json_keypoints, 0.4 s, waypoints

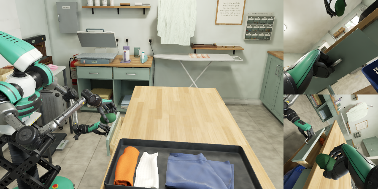R 591 -71 265, 41 6 -91, 4 99 9, 47, tips 15 9 125, 21 72 126, 4 70 126, -12 68 121, -28 90 109. L 531 113 43, 86 1 -50, -50 3 -86, 0, tips 15 -41 124, 21 -53 124, 4 -52 125, -13 -55 121, -28 -53 109. Base. Camera 875 -1266 879, -7 93 -37, 100 8 0
{"right": {"points": [541.0, -79.0, 373.7, 589.1, -104.8, 261.7, 592.0, -37.7, 267.8], "thumb": [15.0, 8.7, 124.6], "index": [21.0, 71.9, 125.7], "middle": [3.9, 70.5, 125.6], "ring": [-12.2, 68.0, 121.2], "little": [-27.6, 90.2, 108.9]}, "left": {"points": [427.6, 112.6, 103.7, 526.2, 113.7, 34.7, 536.3, 113.2, 51.9], "thumb": [15.0, -41.2, 123.6], "index": [20.8, -52.7, 124.4], "middle": [4.0, -51.8, 124.7], "ring": [-12.9, -54.5, 121.2], "little": [-28.4, -53.0, 109.3]}, "base": [0.0, 0.0, 0.000]}

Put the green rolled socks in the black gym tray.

{"right": {"points": [541.4, -78.9, 373.5, 589.7, -97.3, 262.1, 592.0, -45.0, 266.8], "thumb": [15.2, 19.1, 123.7], "index": [20.9, 66.1, 124.8], "middle": [4.1, 67.1, 124.2], "ring": [-12.7, 67.9, 121.2], "little": [-27.6, 90.3, 109.0]}, "left": {"points": [470.4, 114.1, 103.9, 570.1, 113.7, 36.3, 579.9, 113.5, 53.8], "thumb": [17.4, -69.7, 109.4], "index": [20.8, -45.7, 122.4], "middle": [4.3, -50.1, 123.5], "ring": [-11.7, -51.2, 119.6], "little": [-26.9, -47.6, 107.4]}, "base": [-0.1, 0.0, 0.000]}
